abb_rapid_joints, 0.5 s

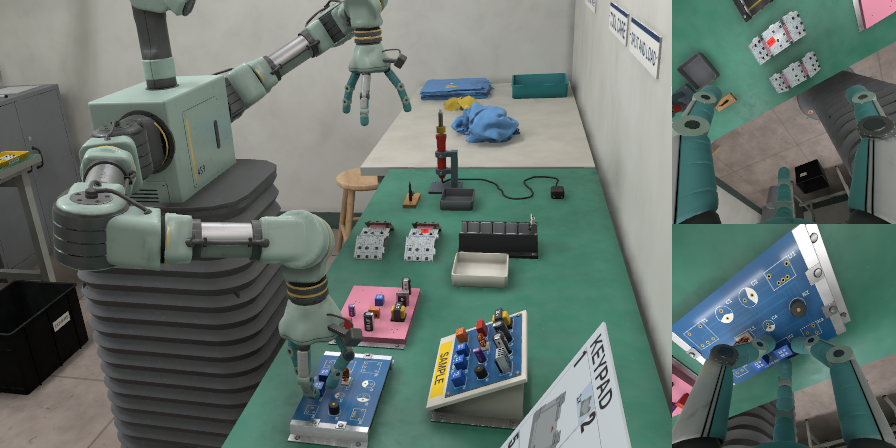R joints 90 69 -101 98 -120 94 -28, 455 -438 41, 0 0 -100, -88 -48 0, 23, tips 0 -20 147, 16 9 147, -16 11 148. L joints 121 45 -92 109 -107 126 -67, 417 212 311, 0 0 -100, 0 -100 0, 142, tips 0 82 147, 71 -41 147, -71 -41 147. Torso joints 315. Base. Camera 753 -1245 637, -27 89 -37, 96 26 -8
T_ROB_R: MoveAbsJ [89.9,68.8,-101.0,98.2,-119.9,94.4,-27.5], vmax, fine, tool0;
T_ROB_R: g_MoveTo 22.8;
T_ROB_R: Set_thumb [0.0,-20.3,147.4];
T_ROB_R: Set_index [15.6,9.3,146.6];
T_ROB_R: Set_middle [-16.5,11.0,147.6];
T_ROB_L: MoveAbsJ [120.8,44.6,-92.0,109.3,-106.9,125.6,-67.3], vmax, fine, tool0;
T_ROB_L: g_MoveTo 142.1;
T_ROB_L: Set_thumb [0.0,82.0,146.6];
T_ROB_L: Set_index [71.1,-41.0,146.5];
T_ROB_L: Set_middle [-71.1,-41.0,146.5];
Set_torso [314.9];
Set_base [0.0,0.0,0.0];

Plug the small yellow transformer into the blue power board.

T_ROB_R: MoveAbsJ [93.8,62.6,-101.9,101.2,-119.9,97.6,-40.8], vmax, fine, tool0;
T_ROB_R: g_MoveTo 25.0;
T_ROB_R: Set_thumb [0.0,-20.4,146.4];
T_ROB_R: Set_index [16.4,9.9,146.7];
T_ROB_R: Set_middle [-17.9,10.7,146.6];
T_ROB_L: MoveAbsJ [120.8,44.6,-92.1,109.2,-106.9,125.6,-67.3], vmax, fine, tool0;
Set_base [-0.1,0.1,0.0];
